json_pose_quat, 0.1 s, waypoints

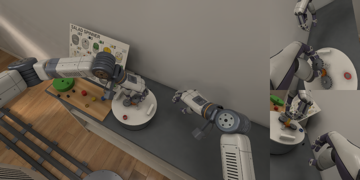R 580 -208 198, 17 30 -94, 47 81 34, 27, tips 15 26 124, 24 68 126, 6 68 125, -9 40 66, -21 39 60. L 518 -29 204, -1 0 -100, -52 85 1, 32, tips 15 -22 124, 24 -68 126, 6 -69 125, -10 -43 56, -22 -42 51. Base. Camera 241 -194 753, 47 29 -83, 49 -87 -2
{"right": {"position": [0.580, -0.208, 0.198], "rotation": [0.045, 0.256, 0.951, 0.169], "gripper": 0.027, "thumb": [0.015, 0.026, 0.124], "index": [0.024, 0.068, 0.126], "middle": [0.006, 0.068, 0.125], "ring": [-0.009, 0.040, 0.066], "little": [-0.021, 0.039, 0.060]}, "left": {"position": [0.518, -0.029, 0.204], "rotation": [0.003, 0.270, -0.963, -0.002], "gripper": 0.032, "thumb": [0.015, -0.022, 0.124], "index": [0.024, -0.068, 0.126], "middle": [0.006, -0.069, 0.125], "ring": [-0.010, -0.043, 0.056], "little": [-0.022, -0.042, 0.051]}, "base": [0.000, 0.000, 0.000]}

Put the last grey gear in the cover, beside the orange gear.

{"right": {"position": [0.579, -0.207, 0.197], "gripper": 0.026, "thumb": [0.015, 0.025, 0.124], "index": [0.024, 0.067, 0.126], "middle": [0.006, 0.069, 0.125], "ring": [-0.010, 0.040, 0.065], "little": [-0.021, 0.039, 0.059]}, "left": {"position": [0.517, -0.042, 0.190], "rotation": [0.003, 0.266, -0.964, -0.001], "gripper": 0.017, "thumb": [0.016, -0.035, 0.121], "index": [0.023, -0.061, 0.123], "middle": [0.006, -0.062, 0.123], "ring": [-0.011, -0.043, 0.056], "little": [-0.021, -0.041, 0.051]}, "base": [0.000, -0.001, 0.000]}
